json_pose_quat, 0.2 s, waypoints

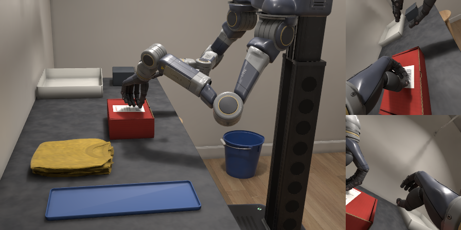R 488 -96 959, 86 6 -50, 50 4 86, 33, tips 15 23 124, 21 71 126, 4 71 125, -12 72 122, -28 73 109. L 520 68 877, 3 -4 -100, -50 87 -5, 8, tips 15 -35 124, 21 -58 125, 4 -58 125, -12 -59 122, -28 -61 109. Base. Camera 550 1546 1355, -10 -94 -33, -99 10 3
{"right": {"position": [0.488, -0.096, 0.959], "rotation": [0.339, 0.590, 0.634, 0.366], "gripper": 0.033, "thumb": [0.015, 0.023, 0.124], "index": [0.021, 0.071, 0.126], "middle": [0.004, 0.071, 0.125], "ring": [-0.012, 0.072, 0.122], "little": [-0.028, 0.073, 0.109]}, "left": {"position": [0.520, 0.068, 0.877], "rotation": [0.007, -0.258, 0.966, -0.024], "gripper": 0.008, "thumb": [0.015, -0.035, 0.124], "index": [0.021, -0.058, 0.125], "middle": [0.004, -0.058, 0.125], "ring": [-0.012, -0.059, 0.122], "little": [-0.028, -0.061, 0.109]}, "base": [0.000, 0.000, 0.000]}

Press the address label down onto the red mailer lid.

{"right": {"position": [0.487, -0.096, 0.959], "rotation": [0.340, 0.590, 0.634, 0.366], "index": [0.021, 0.070, 0.126]}, "left": {"position": [0.515, 0.091, 0.900], "rotation": [0.001, -0.275, 0.961, -0.031], "gripper": 0.014, "thumb": [0.015, -0.031, 0.124], "index": [0.021, -0.061, 0.125], "middle": [0.004, -0.061, 0.125], "ring": [-0.012, -0.061, 0.122], "little": [-0.028, -0.064, 0.109]}, "base": [0.000, 0.000, 0.001]}
